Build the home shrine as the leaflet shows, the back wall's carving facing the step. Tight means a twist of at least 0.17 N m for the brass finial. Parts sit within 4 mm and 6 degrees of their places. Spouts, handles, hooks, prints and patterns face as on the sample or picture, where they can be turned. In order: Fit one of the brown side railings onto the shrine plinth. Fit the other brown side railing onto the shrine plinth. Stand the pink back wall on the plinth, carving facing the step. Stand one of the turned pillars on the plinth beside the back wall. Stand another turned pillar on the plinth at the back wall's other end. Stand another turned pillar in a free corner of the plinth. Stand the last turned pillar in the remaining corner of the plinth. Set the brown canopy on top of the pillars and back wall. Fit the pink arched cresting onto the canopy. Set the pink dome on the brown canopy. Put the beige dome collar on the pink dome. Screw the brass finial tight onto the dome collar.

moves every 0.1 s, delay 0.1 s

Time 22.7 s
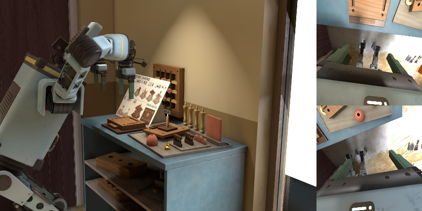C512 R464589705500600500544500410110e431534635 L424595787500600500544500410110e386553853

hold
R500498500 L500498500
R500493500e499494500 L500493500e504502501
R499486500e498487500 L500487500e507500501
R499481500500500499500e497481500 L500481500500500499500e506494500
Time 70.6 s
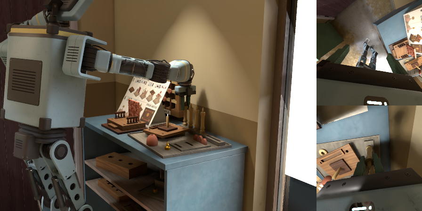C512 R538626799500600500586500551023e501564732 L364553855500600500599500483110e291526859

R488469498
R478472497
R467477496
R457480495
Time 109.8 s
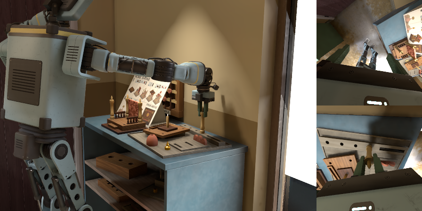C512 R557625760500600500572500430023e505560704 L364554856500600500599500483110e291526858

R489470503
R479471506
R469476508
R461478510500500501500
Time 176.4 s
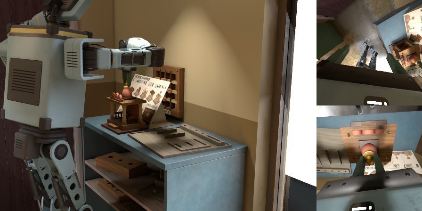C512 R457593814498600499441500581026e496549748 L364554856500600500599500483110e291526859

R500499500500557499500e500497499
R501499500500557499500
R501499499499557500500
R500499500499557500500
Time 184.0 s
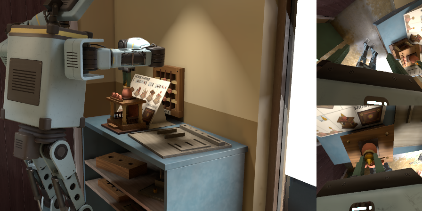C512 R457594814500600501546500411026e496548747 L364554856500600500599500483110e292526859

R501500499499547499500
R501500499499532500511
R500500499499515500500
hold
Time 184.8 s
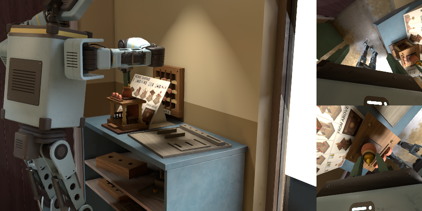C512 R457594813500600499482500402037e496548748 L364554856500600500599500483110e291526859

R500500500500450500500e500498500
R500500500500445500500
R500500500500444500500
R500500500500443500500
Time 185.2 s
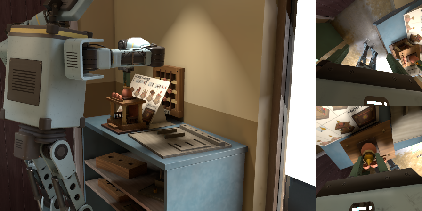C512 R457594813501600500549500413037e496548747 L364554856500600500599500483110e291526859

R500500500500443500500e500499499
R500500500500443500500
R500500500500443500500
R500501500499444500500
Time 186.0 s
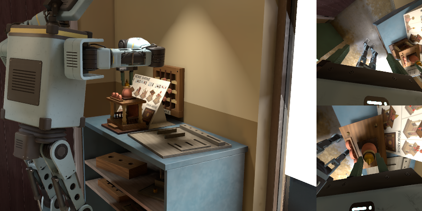C512 R457593814500600501581500559037e496548747 L364554856500600500599500483110e291526858

R500500500500443500500
R500500500500443500500e500498501
R500500500500443500500
R500500500500443500500
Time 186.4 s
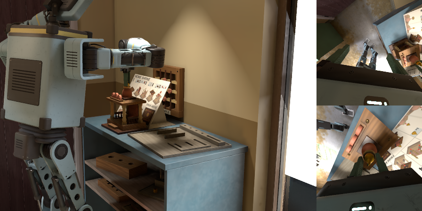C512 R457594814499600500509500600037e496549747 L364554856500600500599500483110e291526859

R500500500500443500500
R500500500500443500500e499498501
R500500500500443500500
R500500500500447500500
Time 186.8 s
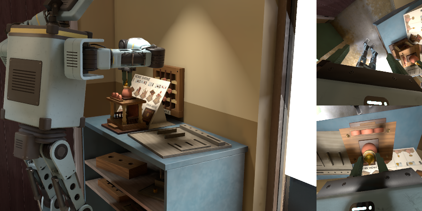C512 R457594814499600500430500572037e496549747 L364554856500600500599500483110e291526859

R500501500499453500500
R500500500500467500500
R500499500500485500500
R500500500
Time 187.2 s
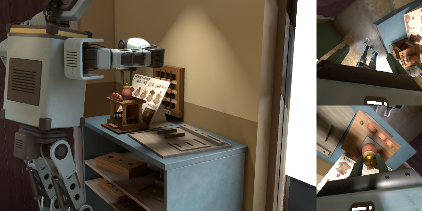C512 R457594814500600499402500517037e496549748 L364554856500600500599500483110e291526858

hold
hold
R500500500500500500463
R499499500
hold
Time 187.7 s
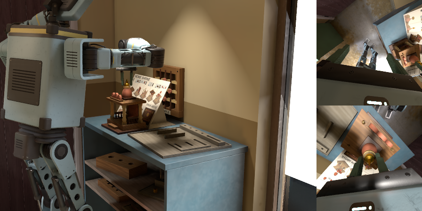C512 R457594814500600499401500510036e496549748 L364554856500600500599500483110e291526858

hold
R500499500500509500500
R500499500500524500500e501496499
R500499500500539500500
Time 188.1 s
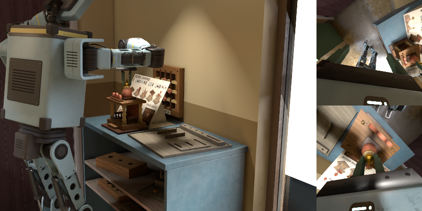C512 R457594814500600499401500515026e496549748 L364554856500600500599500483110e291526858

R500499500500550500500
R500499500500545500500
R500499500500529500500
R500499500500516500500
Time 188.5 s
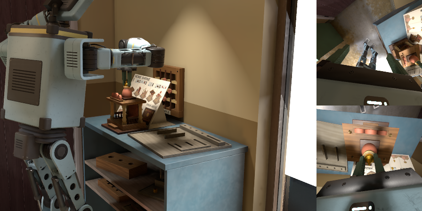C512 R457594814499600499429500571026e496549748 L364554856500600500599500483110e291526859

R500499500500512500500
R500499500500511499500
R500499500500511499500
R500499500500517500500e500496499
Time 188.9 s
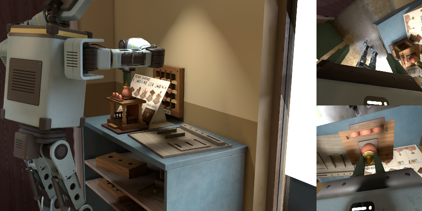C512 R457594814499600499446500584026e496549748 L364554856500600500599500483110e291526859

R500499500500526500500
R500499500500532499500
R500499500500534500500
R500499500500530500500
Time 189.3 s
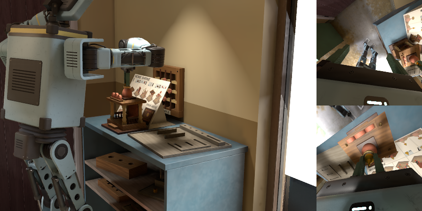C512 R457594814499600500473500596026e496548747 L364554856500600500599500483110e291526858

R500499500500521500500
R500499499500514500500
R500499499500511500500
R500499500500511500500
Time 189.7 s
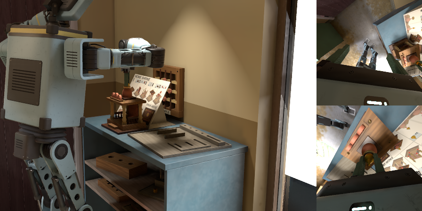C512 R457594814499600500514500599026e496549747 L364554856500600500599500483110e291526858

R500499500500511500500
R500499500500517500500e501496500
R500499499500526499500
R500499499500532499500
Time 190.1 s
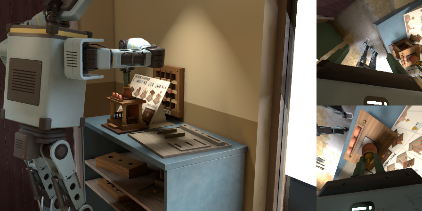C512 R457594814499600500533500594026e496549747 L364554856500600500599500483110e291526859

R500499499500534500500
R501499500500535500500
R500499500500535500500
R500499500500530500500
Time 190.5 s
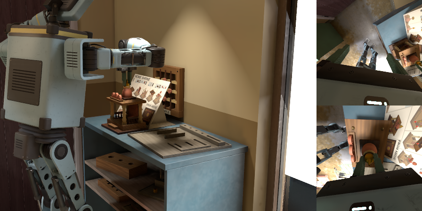C512 R457594814499600501574500567026e496549747 L364554856500600500599500483110e291526859

R500499499500521500500e500496500
R500499499500514500500
R500499499499512500500
R500499500499511500500
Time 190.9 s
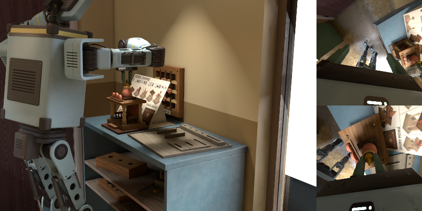C512 R457594814499600501593500538026e496548747 L364554856500600500599500483110e291526859

R500499500500511500500
R500499500500517500500
R500499500500526499500
R500499499500532499500
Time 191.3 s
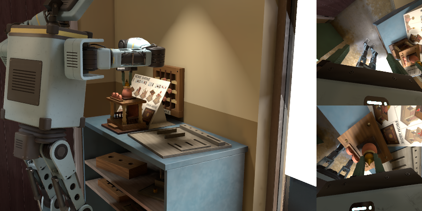C512 R457594814499600501598500518026e496548747 L364554856500600500599500483110e291526859

R500499499500534500500
R500499500500535500500e500497500
R500499500500535500500
R500499500500530500500
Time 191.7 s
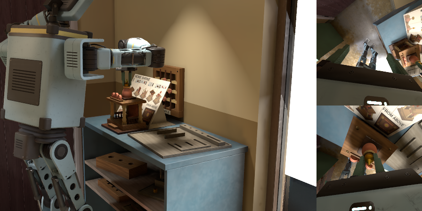C512 R457594814500600501595500469026e496548747 L364554856500600500599500483110e291526859

R500499500499520500500
R500499500499514500500
R500500500500497500500
hold
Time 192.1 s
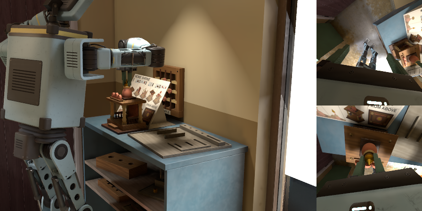C512 R457594814500600501579500439026e496548747 L364554856500600500599500483110e291526859

hold
R500500499500499500500
hold
R500501499
R500504499
R500506499500502500500
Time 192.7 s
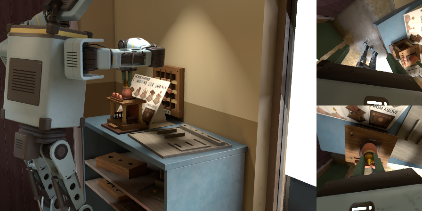C512 R457594814500600501583501445026e496549747 L364554856500600500599500483110e291526859

R500506499500508500500
R500506499500513500500
R500506499500514500500
R500506499500512500500
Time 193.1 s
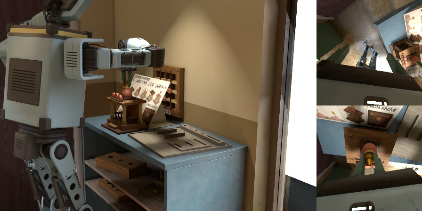C512 R457594814500600501578501437026e496549747 L364554856500600500599500483110e291526859

R500506499500507500500
hold
hold
R500503500500499500500
R500501500500496500525
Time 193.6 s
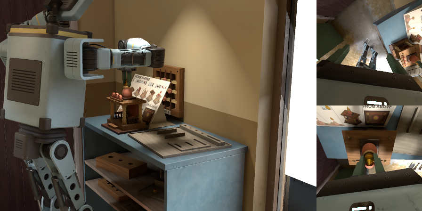C512 R457594814500600501571501430026e496549747 L364554856500600500599500483110e291526859

R500500500
hold
R500499500500500500500
hold
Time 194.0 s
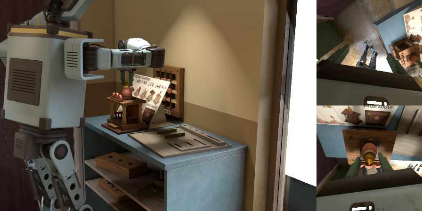C512 R457594814500600501574501432051e496549747 L364554856500600500599500483110e291526859

hold
R500492501
R500482500
R499469499
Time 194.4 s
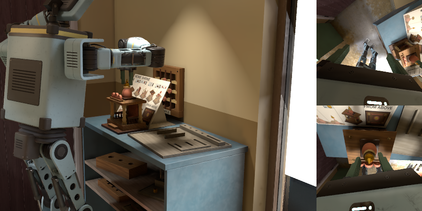C512 R457591814500600501573500432051e496548747 L364554856500600500599500483110e291526859

R499463495500498500500e500478499
R496469480499494500500
R494482463499490500500e510484476
R493492453499488501500e513486467
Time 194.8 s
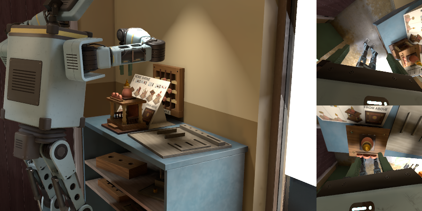C512 R456578808500600501578500437051e497541746 L364554856500600500599500483110e291526859

R492496450499487501500e513492466
R491500450499487501500e512500468
R492500451499486500500e510501469
R493499455499488500500
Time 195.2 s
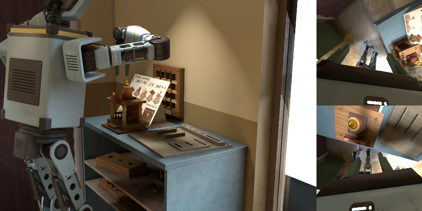C512 R452576787500600501588500453051e502537732 L364554856500600500599500483110e291526859

R493499462499490501500
R495500474499493501500
R497501485499496500500
R499501494499498500500
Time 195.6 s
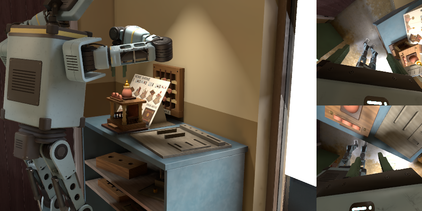C512 R450576774500600500594500465051e504538721 L364554855500600500599500483110e291526859

hold
hold
R500500500
hold
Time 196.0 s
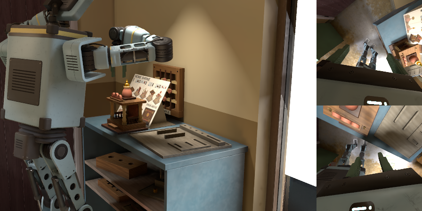C512 R450576772500600500594500466051e505538720 L364554856500600500599500483110e291526859

hold
hold
hold
hold
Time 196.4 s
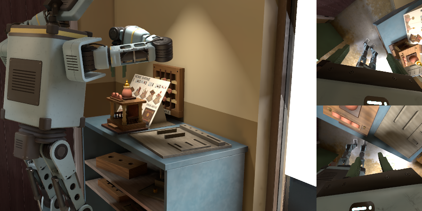C512 R450576772500600500594500466051e505538720 L364554856500600500599500483110e291526859

hold
hold
hold
hold
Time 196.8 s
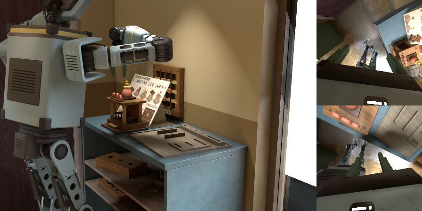C512 R450576772500600500594500466051e505538720 L364554856500600500599500483110e291526859

done
